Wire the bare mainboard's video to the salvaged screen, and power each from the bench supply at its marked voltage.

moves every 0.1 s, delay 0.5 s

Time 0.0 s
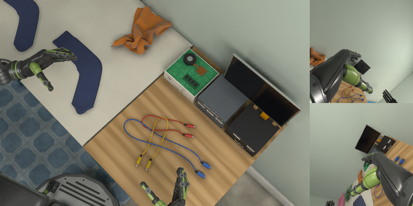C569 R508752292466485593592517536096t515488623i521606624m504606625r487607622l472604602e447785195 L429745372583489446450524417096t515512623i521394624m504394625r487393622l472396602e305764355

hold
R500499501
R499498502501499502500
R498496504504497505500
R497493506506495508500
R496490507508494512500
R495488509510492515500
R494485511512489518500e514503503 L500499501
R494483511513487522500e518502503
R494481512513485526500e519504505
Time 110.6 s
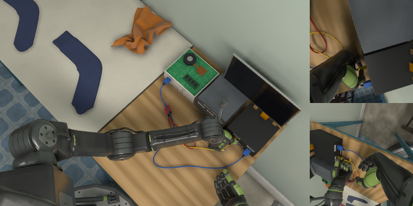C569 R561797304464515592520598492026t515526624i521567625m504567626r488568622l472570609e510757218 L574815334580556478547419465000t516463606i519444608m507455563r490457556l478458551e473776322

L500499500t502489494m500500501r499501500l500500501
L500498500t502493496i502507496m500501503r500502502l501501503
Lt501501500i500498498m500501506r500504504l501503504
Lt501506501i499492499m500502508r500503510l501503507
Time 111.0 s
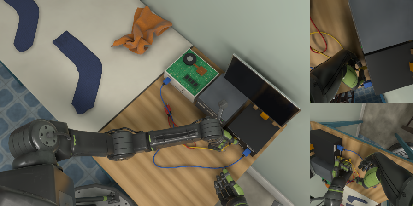C569 R561797304464515592520598492026t515526624i521567625m504567626r488568622l472570609e509757218 L574815334580556478547419465000t517464607i518444609m507455562r490456555l478458550e473776322

Lt500508502i498492500m500500506r500501509l500501504
Lt500506500i498493500m500500506r500499506l500500503
Lt500502499i500497500r500499504l500500502
Li500499500
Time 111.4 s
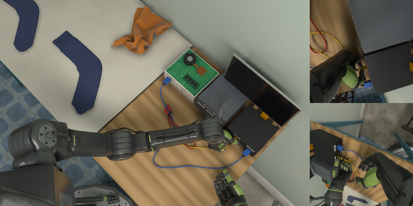C569 R561797304464515592520598492026t515526624i521567625m504567626r488568622l472570609e509757217 L574816334580556478547419465000t517464606i519443608m507455564r490458556l478459552e473776322

L498498499i500501500r500501500l501500502
L492495500r500500499e495503505
L485489501t500502500i500498500
L479481501r500500499
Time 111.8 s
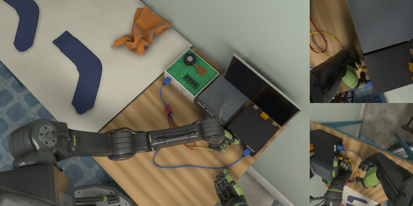C569 R561797304464515592520598492026t515526624i521567625m504567626r488568622l472570609e509757218 L574815334580556478547419465011t517472607i517434608m507456572r490460566l478461557e473776322

L479474500
L483474499
L488479499
L494487499
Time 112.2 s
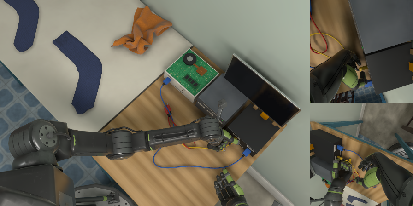C569 R561797304464515592520598492026t515526624i521567625m504567626r488568622l472570609e509757218 L572814334580556478547419465011t518471606i517435608m507456574r490460567l479461559e472777322

hold
hold
hold
L499498499502504501500
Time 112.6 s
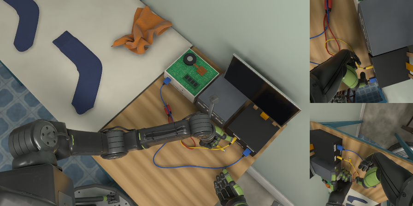C569 R561797304464515592520598492026t515526624i521567625m504567626r488568622l472570609e509758217 L564804334580555478547419465014t517473606i517432608m507456574r490460566l479461559e467780324

L498498499505508502500
L498498499508512503500
L498498499510514503500e502494514
L498497499511515504500e502492522
L498498499511515504500
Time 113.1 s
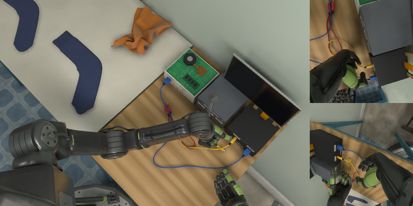C569 R561797304464515592520598492026t515526624i521567625m504567626r488568622l472570609e509757218 L563803334580556478547419465014t517473606i517432608m507456574r490460566l479461559e467780324

L498498499510515503500e502493515
L498497498510516503500
L497497498511516502500
L497498498511515501500
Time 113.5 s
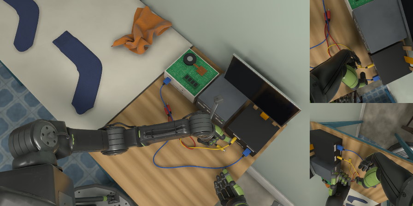C569 R561797304464515592520598492026t515526624i521567625m504567626r488568622l472570609e509757218 L563802334574561471543425450014t517473606i517432608m507456574r490460566l479461559e467779328

L498498498511515501500
L498498498511515501500
L498498498511515500500
L498498498511515499500
